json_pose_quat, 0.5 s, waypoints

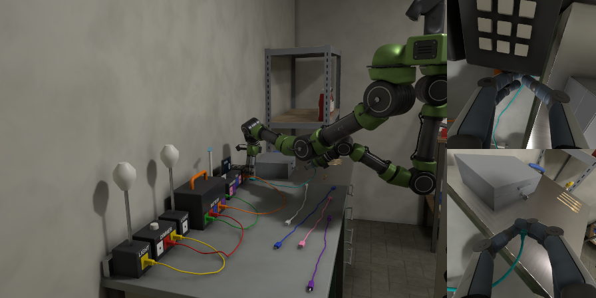R 550 -72 81, 75 -49 -44, -34 -86 38, 0, tips 0 -9 145, 12 -2 142, -12 15 147. L 776 103 43, 2 14 -99, 46 -88 -11, 0, tips 0 9 145, 12 -4 146, -12 -8 146. Base. Camera -393 1428 526, 70 -69 -20, -70 -71 -4
{"right": {"position": [0.550, -0.072, 0.081], "rotation": [0.255, 0.846, -0.061, 0.463], "gripper": 0.000, "thumb": [0.000, -0.009, 0.145], "index": [0.012, -0.002, 0.142], "middle": [-0.012, 0.015, 0.147]}, "left": {"position": [0.776, 0.103, 0.043], "rotation": [0.065, -0.969, -0.235, -0.028], "gripper": 0.000, "thumb": [0.000, 0.009, 0.145], "index": [0.012, -0.004, 0.146], "middle": [-0.012, -0.008, 0.146]}, "base": [0.000, 0.000, 0.000]}

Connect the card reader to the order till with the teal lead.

{"right": {"thumb": [0.000, 0.004, 0.139], "index": [0.012, -0.006, 0.140], "middle": [-0.012, -0.006, 0.137]}, "left": {"position": [0.749, 0.092, 0.044], "rotation": [0.061, -0.970, -0.235, -0.030], "thumb": [0.000, -0.025, 0.122], "index": [0.012, 0.023, 0.130], "middle": [-0.012, 0.020, 0.130]}}
